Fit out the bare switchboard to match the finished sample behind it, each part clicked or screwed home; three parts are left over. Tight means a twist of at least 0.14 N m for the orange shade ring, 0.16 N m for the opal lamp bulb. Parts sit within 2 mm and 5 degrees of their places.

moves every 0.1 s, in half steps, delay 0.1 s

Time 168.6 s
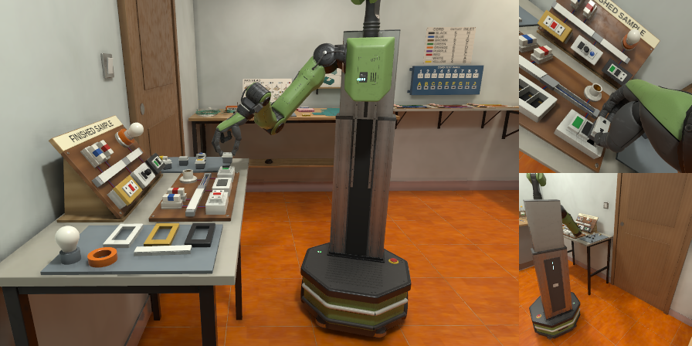C516 R470576568497600498400497495026t516527624i523568625m506568625r490543555e510559636

hold
hold
R499502506
R495506511501502502500
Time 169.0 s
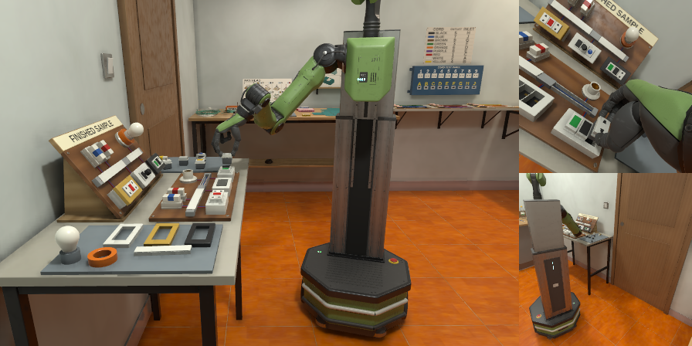C516 R469576569497600498400497496026t515527624i524568625m506568625r490543555e510559637

hold
hold
hold
hold
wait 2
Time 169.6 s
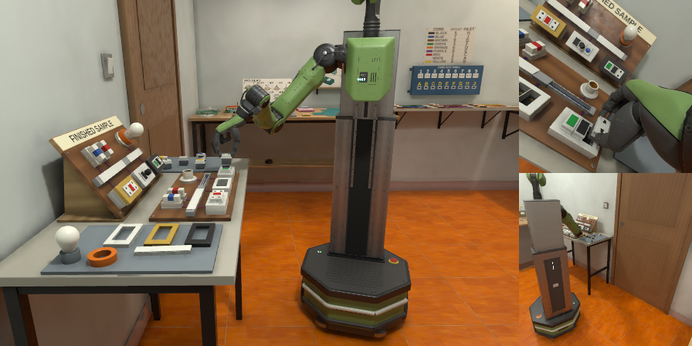C516 R469577570496600499400496497026t515527624i524568625m506568625r490543555e509559639

hold
R502502499
R502504499499502498500
R501510502
R501514502
R500518500t503526491m500487495
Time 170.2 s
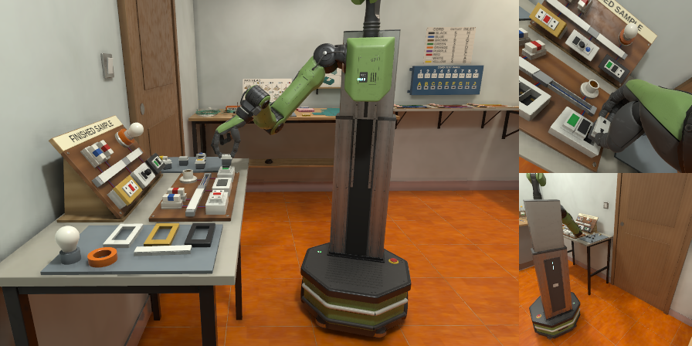C516 R469578570497600498400497498026t515527624i524568625m506568625r490543555e510560639

R500518500
R500514500
R500510500500500500500
R500508500
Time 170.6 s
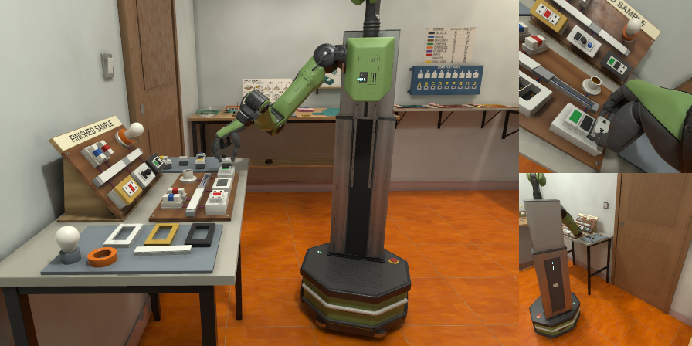C516 R469582570497600498400497498026t516527624i524568625m507568625r490543555e511561640

R502508499
hold
R500502500500500500500
hold
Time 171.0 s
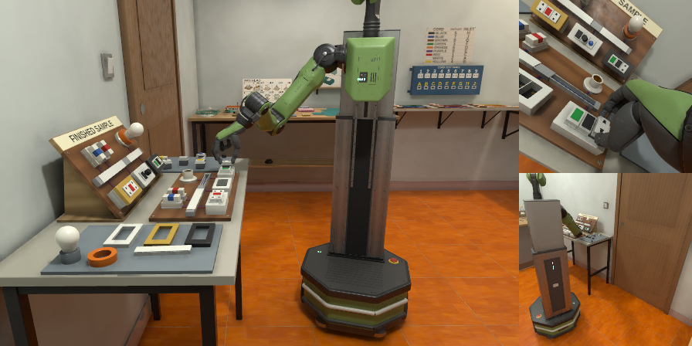C516 R469583570497600498400497498026t516527624i524568625m507568625r490543555e511561640

hold
R500506500
R500514500
R503518501499500498500
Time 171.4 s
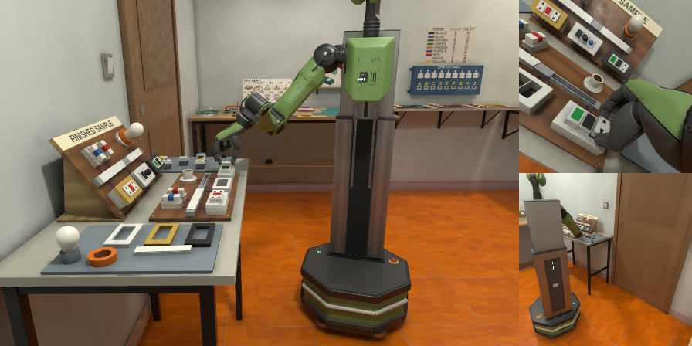C516 R469584570498600498400497497026t516527624i524568625m507568625r490543555e511561640

R501518502
R500516500
R500518500
R500524500499500498500t503527490i498486496
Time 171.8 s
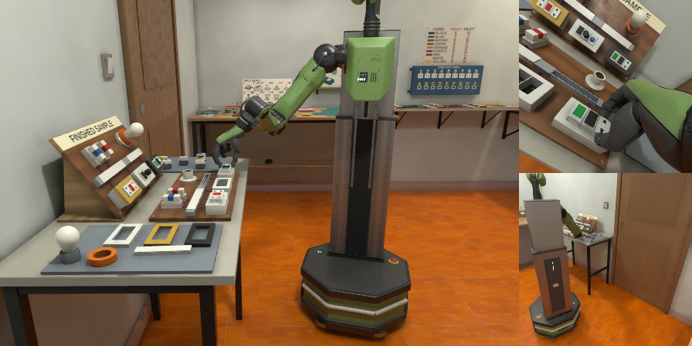C516 R469587570498600497400498497026t516527624i524568625m506568624r490543555e512562641

R500530500t503528489
R500530500t503531488i498484495m499485495
R502528499502500496500t504535485i498482494m499483494
R502518499t504538483i498480494m499481494
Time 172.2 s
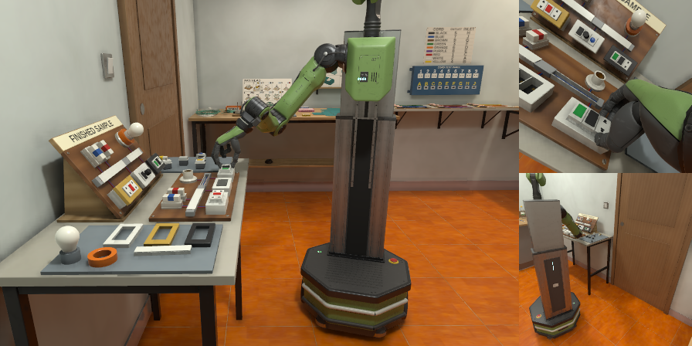C516 R469587570497600496400497497026t516527624i524568625m506568624r490543555e512562642

R502508499503500498500t504539482i497480493m499481493
R502500499i497480493
R502492499t504537484i498481494m499482493
R500492500500502500500t504534485i499482494m500483493
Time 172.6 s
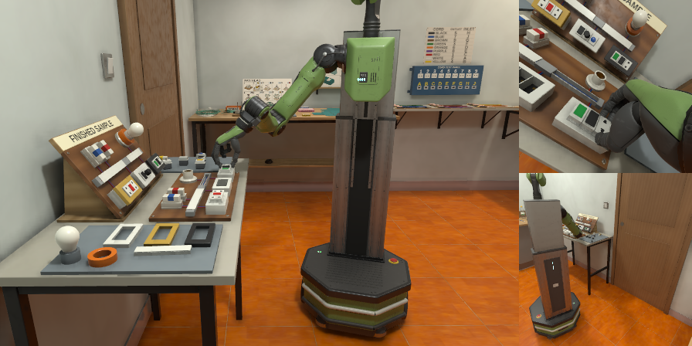C516 R469587570498600497400498497026t515528624i523568625m505568624r490543555e512562641

Rt504532487i498483495m500484494
Rt503530489i498485496m500486495
Rt503528490i498486496
Rt502521493i499490497m500490496
R502498499t501507498i500496499m500496499
R503500501t500499500i500501500m500501500
Rt500499500i500502500m500502500
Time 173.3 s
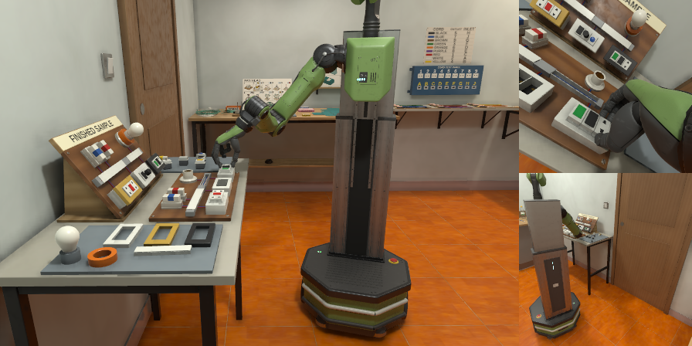C516 R469587570498600497400498498027t515526624i523568625m506568625r490543555e512562641

R502492499t500498500i500503500m500503500
R502464499503500501500t500497500i500504500m500504500
R504438495504498502500t500492500i500506500m500506500r500498505
R518434473500490500500t500494500i500503500m500503500r500497506
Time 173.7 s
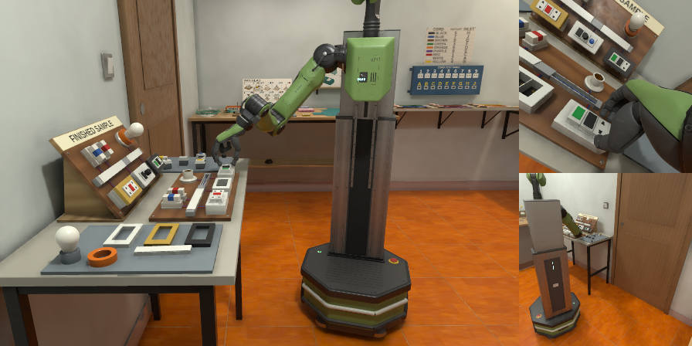C516 R469583570497600498400497498034t515524624i524572625m506572625r490543555e511561640

R539444447497480495500r500498508
R560468425494470492500
R573488412493462490500r500500504
R579498407495458489500
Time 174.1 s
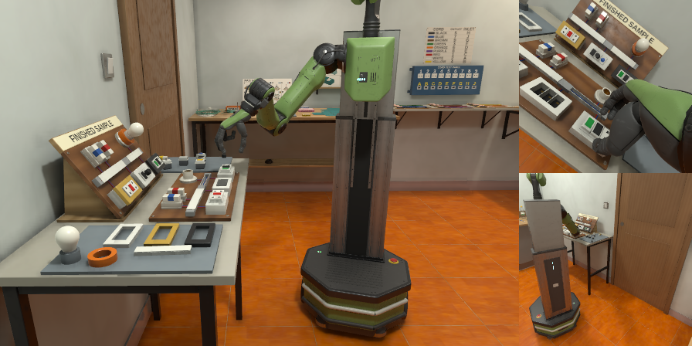C516 R477572560501600495401500484042t515518624i524575625m506575625r490540564e513560630

R582498408494456492500
R586498410495454493500
R590496412497454495500
R593496412496452498500
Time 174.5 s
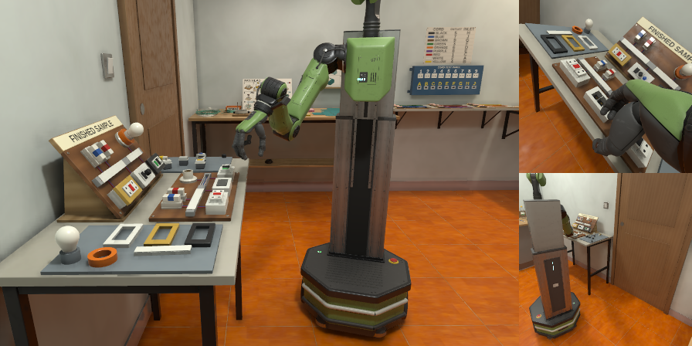C516 R494571540509599494412505452043t515518624i524575625m506575625r490540566e526563616

R594498414496452501500
R596496417496450501500
R597496419498450504500
R600496420499448506500
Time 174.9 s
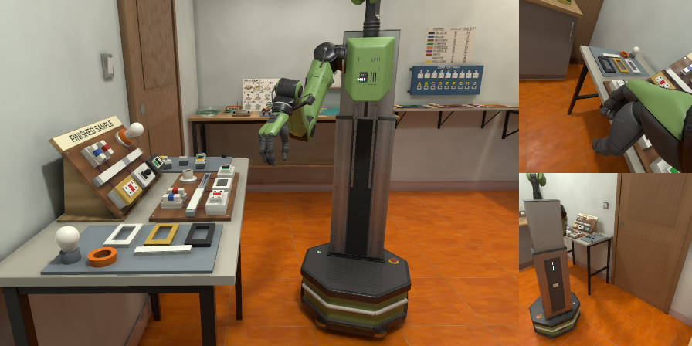C516 R514571522512599496436505424043t515518624i524575625m506575625r490540566e539561603

R600496422498446508500
R598496423498446511500
R591496431499448513500
R574496445499456513500
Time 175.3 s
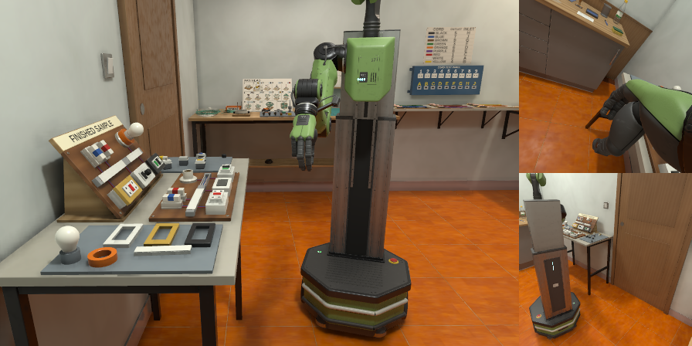C516 R535570505506600500471501404043t515518624i524575625m506575625r490540566e553555591

R553498461500468510500
R528498481501482504500
hold
R503500501
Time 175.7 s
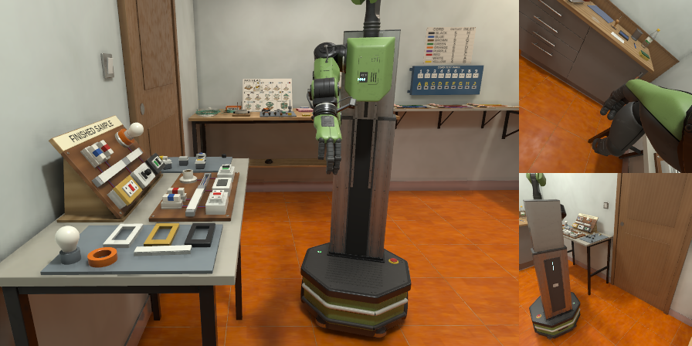C516 R547569496499600501496501400043t515518624i524575625m506575625r490540566e559549585

hold
hold
hold
B500500498
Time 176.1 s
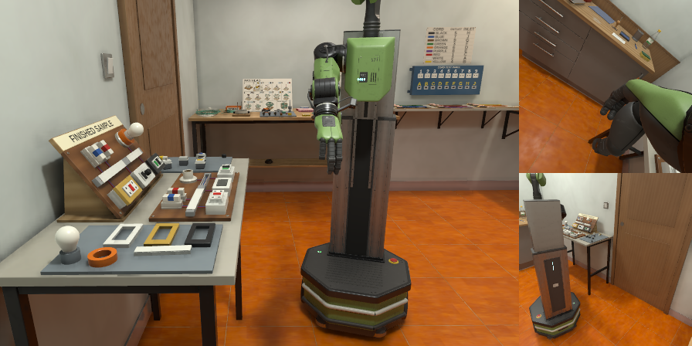C516 R547569496499600501496501400043t515518624i524575625m506575625r490540566e559549585

B500500492
B500500483
B500500472
R497500502500500500500 B500500463
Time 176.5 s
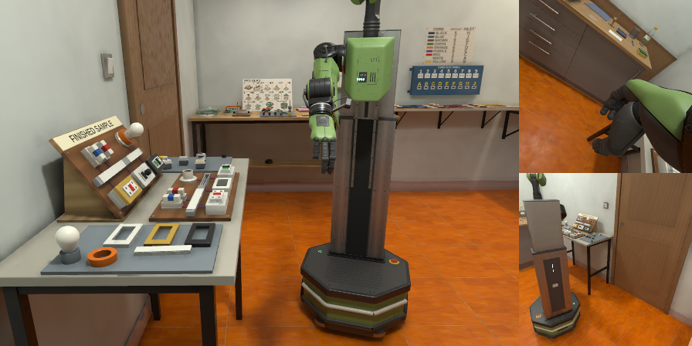C516 R542569498499600501492501400043t515518624i524575625m506575625r490540566e557549587

B500500455
R498500501 B500500448
B500500441
B500500435
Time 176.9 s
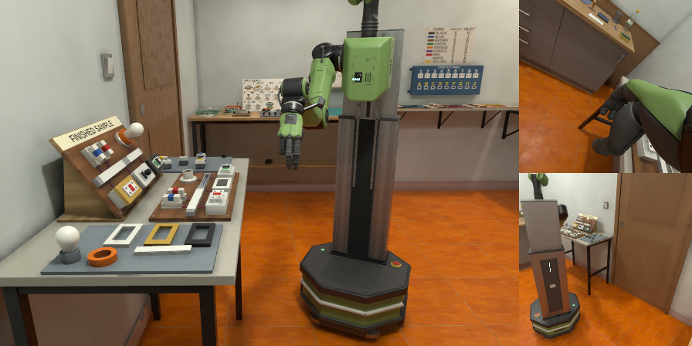C516 R519569510499600501478501402043t515518624i524575625m506575625r490540566e548549595

R498498501 B500500430
B500500425
B500500422
B500500420
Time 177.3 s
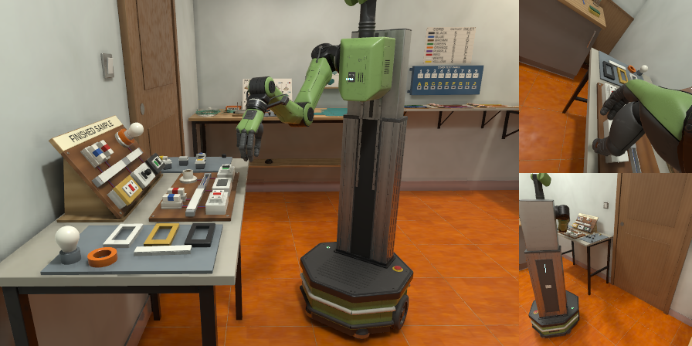C516 R489569534499600501457501410043t515518624i524575625m506575625r490540566e536549610

B500500419
B500500419
B500500421
B500500422
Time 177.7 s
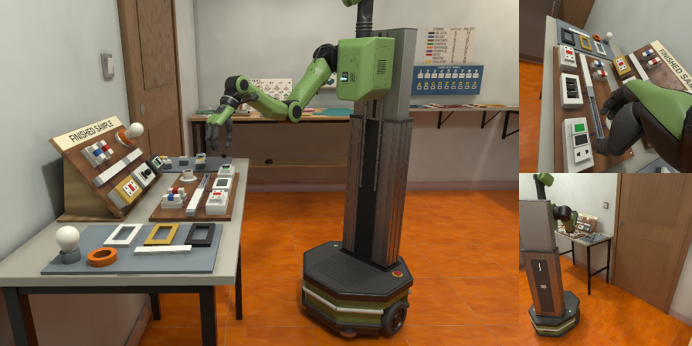C516 R462569568499600501437501423043t515518624i524575625m506575625r490540566e527549629

B500500426
B500500431
B500500436
B500500442
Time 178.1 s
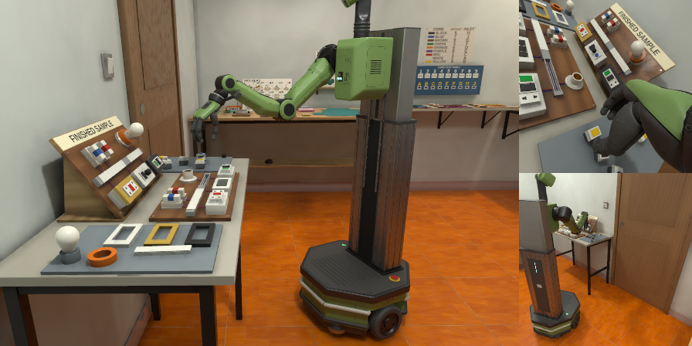C516 R446569603500600502421501438043t515518624i524575625m506575625r490540566e522549649

R500500500 B500500450
B500500458
B500500466
R499500498 B500500475
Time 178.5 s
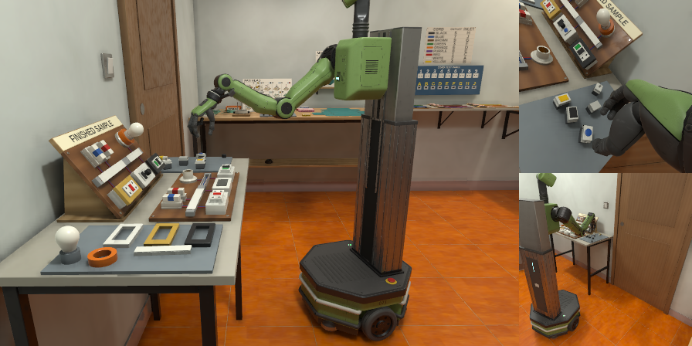C516 R440569628500600501413501451043t515518624i524575625m506575625r490540566e522549664

B500500484
R501500497
B508500502
B522500511
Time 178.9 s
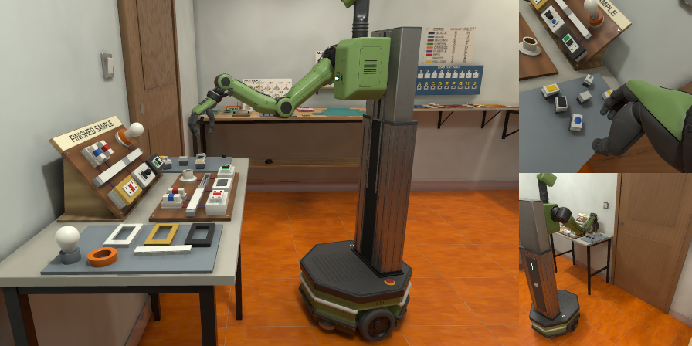C516 R439569634500600501411501454043t515518624i524575625m506575625r490540566e522549668

R494504499500500500500 B537501518
B547501524
R495504496 B552501524
B549501523
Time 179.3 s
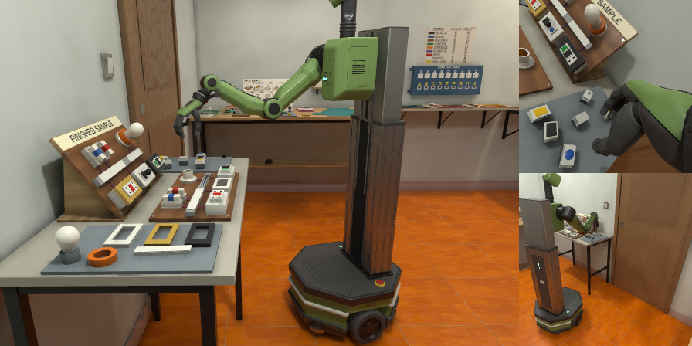C516 R424570620500600501414500449043t515518624i524575625m506575625r490540566e509549660

B539501519
R501498502 B524500512
R505496504
hold
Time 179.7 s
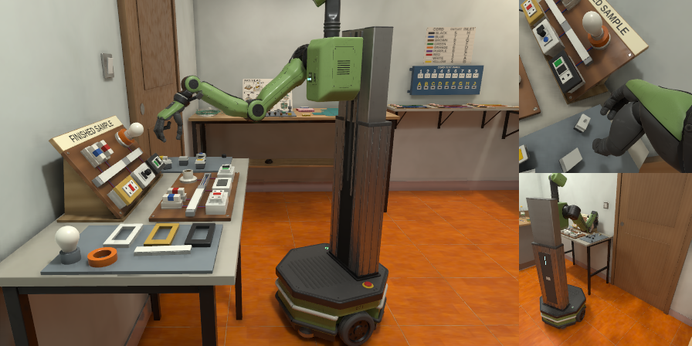C516 R411570607500600502417501445043t515518624i524575625m506575625r490540566e492549650

hold
hold
hold
hold
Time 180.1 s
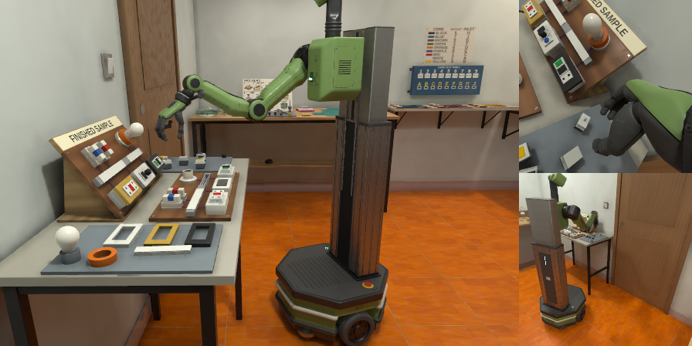C516 R412569607500600501416500445043t515518624i524575625m506575625r490540566e492549650

hold
R494516487
R484538472498500501500
R480556463497498499500
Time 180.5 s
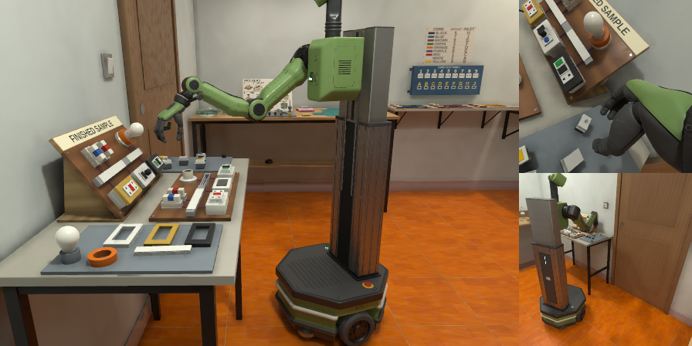C516 R411572605500600501417500445043t515518624i524575625m506575625r490540566e492549650

R480564463
R486560476
R495550489
R499536496
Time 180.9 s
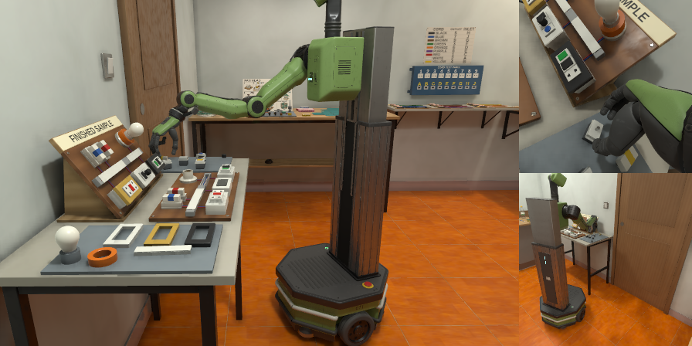C516 R408585599500600500417500444043t515518624i524575625m506575625r490540566e491546648

R501526497
R500512500
hold
hold
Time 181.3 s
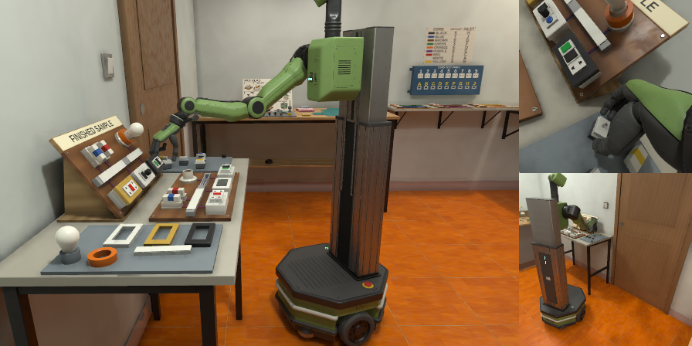C516 R408589599500600500417500444043t515518624i524575625m506575625r490540566e491547648

R500500500
Rt500504500i500496500m500496500
Rt500512500i500489500m500489500
Rt501510499i500495499m500496499r500500499
Rt500500501i500498500m500498500r500500501
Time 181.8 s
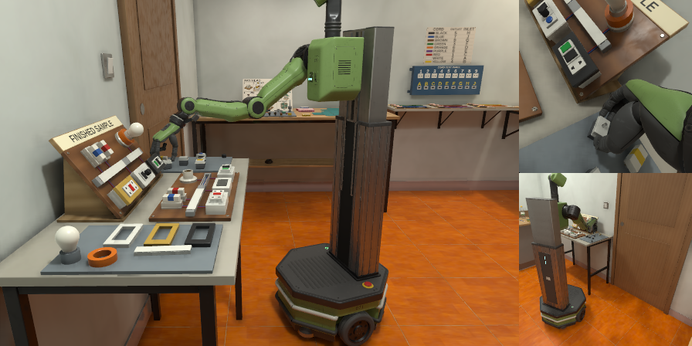C516 R408589599500600500417500444030t515524624i524569626m506569625r490540566e491547648

Rt501510498i499494499m500494498r500500499
Rt502526492i498484496m499485495r500501498
Rt504541481i497478492m499480491r500500497
Rt505541481m499479491r500500497
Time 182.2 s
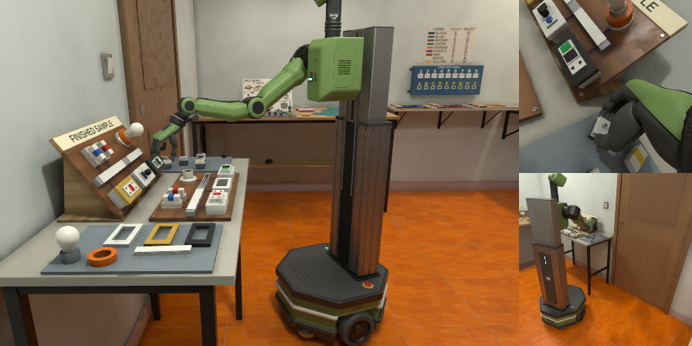C516 R408589599500600500417500444027t515526624i523567625m506568625r490541564e491547648

R500494500i498478492m499478490r500500497
R500468500t505538482r500500497
R499438503498502501500t505535485i498479493m499479491r500500497
R503422515496508501500t504531488i498482495m500482493r500501497
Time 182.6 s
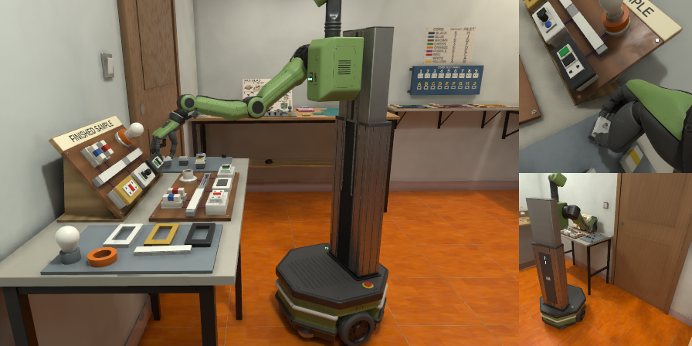C516 R407585599500600499417499444026t514527624i524567625m506568625r490540560e491546648

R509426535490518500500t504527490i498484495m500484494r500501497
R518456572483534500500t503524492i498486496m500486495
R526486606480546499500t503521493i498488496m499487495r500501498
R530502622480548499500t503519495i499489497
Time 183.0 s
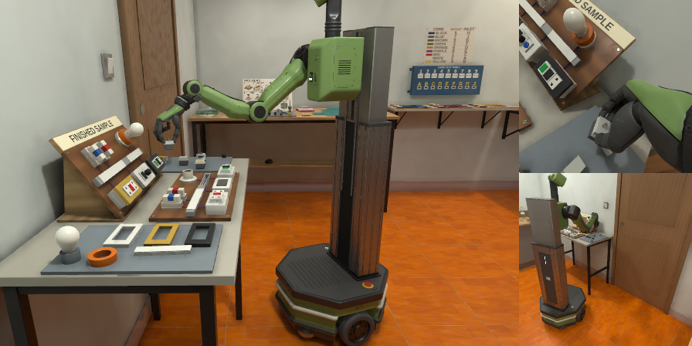C516 R410572610498599490408494461026t514526624i524567626m507568626r490541557e493551651

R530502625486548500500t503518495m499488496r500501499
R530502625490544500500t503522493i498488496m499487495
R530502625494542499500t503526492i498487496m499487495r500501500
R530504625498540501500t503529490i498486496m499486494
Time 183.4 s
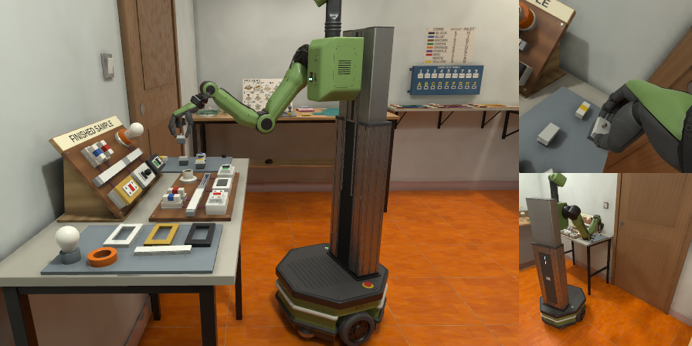C516 R417572636492598481400491496026t515525624i523567625m506567625r490543556e501565668

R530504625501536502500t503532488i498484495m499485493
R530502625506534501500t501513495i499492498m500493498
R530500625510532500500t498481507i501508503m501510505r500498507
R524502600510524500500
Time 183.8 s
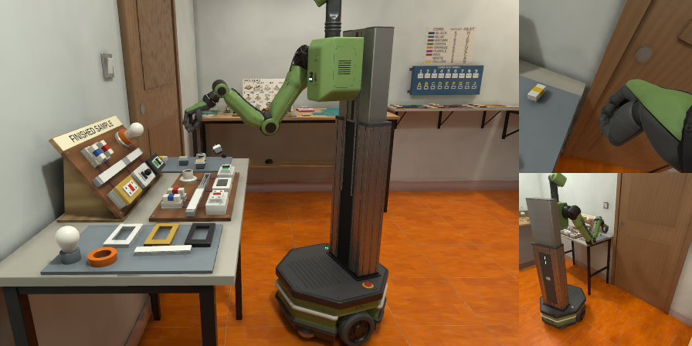C516 R423572663486598485403489522000t517548618i522556623m506554620r490543556e507571689

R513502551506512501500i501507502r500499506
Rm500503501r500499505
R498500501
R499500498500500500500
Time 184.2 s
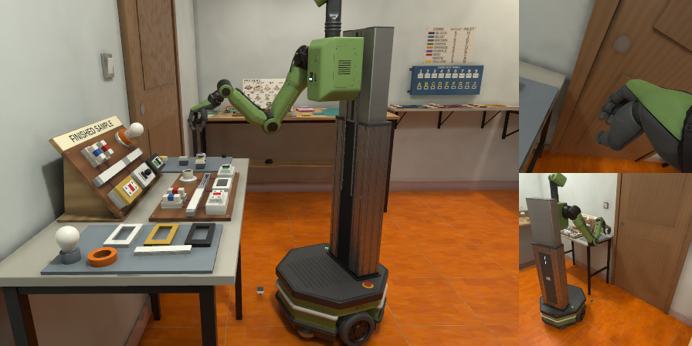C516 R426572672484598490405488530020t515530624i523564625m506564625r490541565e510571700

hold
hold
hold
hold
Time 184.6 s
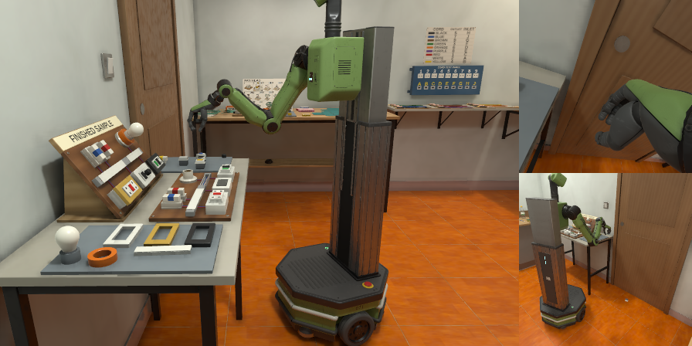C516 R426572672484598490405488530020t515529624i523564625m506564625r490540566e510571700

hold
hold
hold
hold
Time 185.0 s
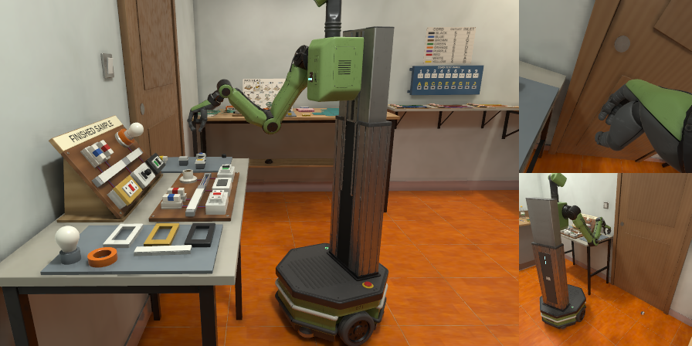C516 R426572672484598490405488530020t515529624i523564625m506564625r490540566e510571700

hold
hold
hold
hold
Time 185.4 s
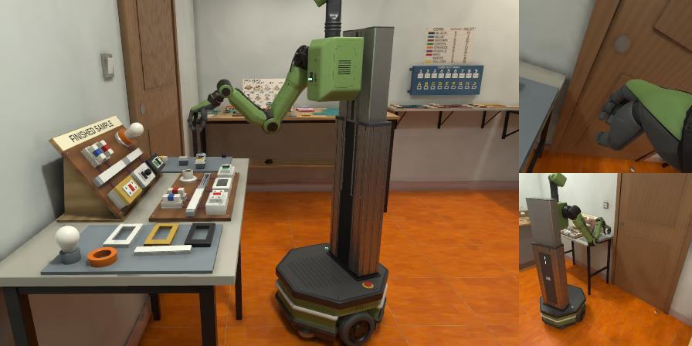C516 R426572672484598490405488530020t515529624i523564625m506564625r490540566e510571700

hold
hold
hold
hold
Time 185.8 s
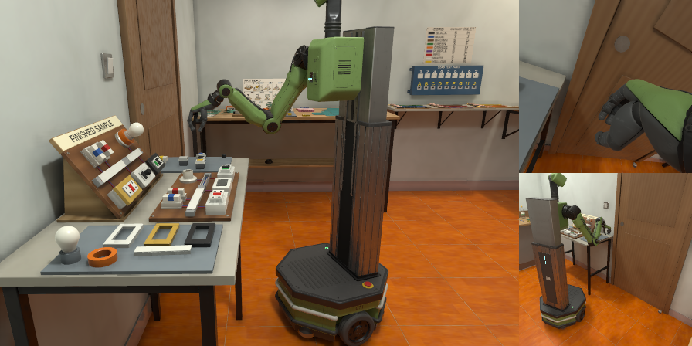C516 R426572672484598490405488530020t515529624i523564625m506564625r490540566e510571700

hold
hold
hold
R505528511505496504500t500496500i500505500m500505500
